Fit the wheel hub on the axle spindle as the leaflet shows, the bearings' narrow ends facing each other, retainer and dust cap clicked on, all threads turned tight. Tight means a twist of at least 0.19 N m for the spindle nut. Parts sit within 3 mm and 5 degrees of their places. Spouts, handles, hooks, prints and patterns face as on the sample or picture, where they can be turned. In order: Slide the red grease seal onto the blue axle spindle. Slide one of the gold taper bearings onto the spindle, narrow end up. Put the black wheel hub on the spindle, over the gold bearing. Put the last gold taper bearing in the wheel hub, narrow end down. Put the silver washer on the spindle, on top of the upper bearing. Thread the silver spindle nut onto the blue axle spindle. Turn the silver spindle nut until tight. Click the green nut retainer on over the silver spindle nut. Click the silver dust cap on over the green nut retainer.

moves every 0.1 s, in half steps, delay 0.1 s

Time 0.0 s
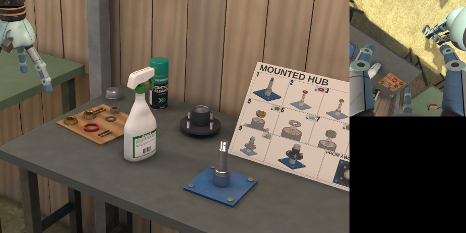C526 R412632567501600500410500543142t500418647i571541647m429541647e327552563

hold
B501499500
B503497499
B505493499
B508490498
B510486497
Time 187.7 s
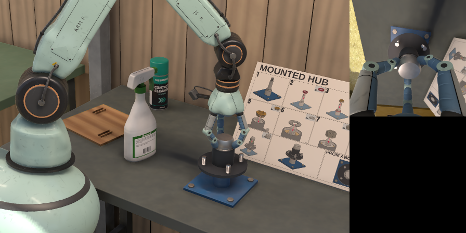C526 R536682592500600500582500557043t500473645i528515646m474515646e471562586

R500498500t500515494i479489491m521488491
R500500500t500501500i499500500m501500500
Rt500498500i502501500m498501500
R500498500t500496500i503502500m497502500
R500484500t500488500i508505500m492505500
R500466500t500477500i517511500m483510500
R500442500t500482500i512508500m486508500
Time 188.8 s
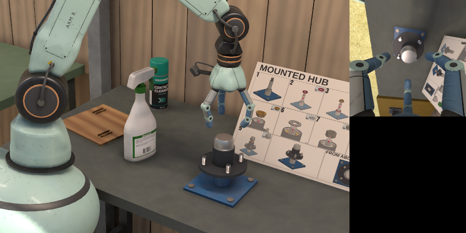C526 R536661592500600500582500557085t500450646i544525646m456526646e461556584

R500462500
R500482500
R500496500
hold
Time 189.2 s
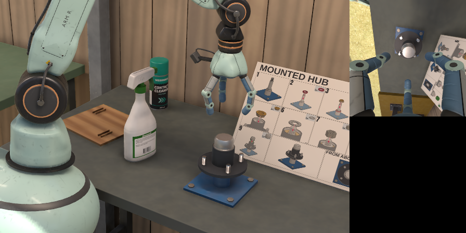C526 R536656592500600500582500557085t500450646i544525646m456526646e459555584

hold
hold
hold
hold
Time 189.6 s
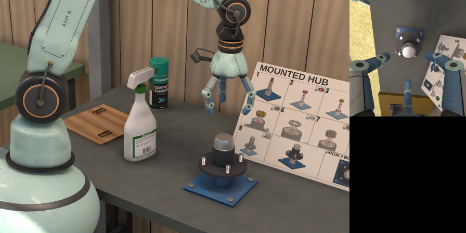C526 R536656592500600500582500557085t500450646i544525646m456526646e459556584

hold
hold
hold
hold
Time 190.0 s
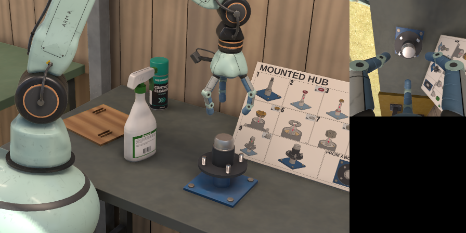C526 R536656592500600500582500557085t500450646i544525646m456526646e459556584

done
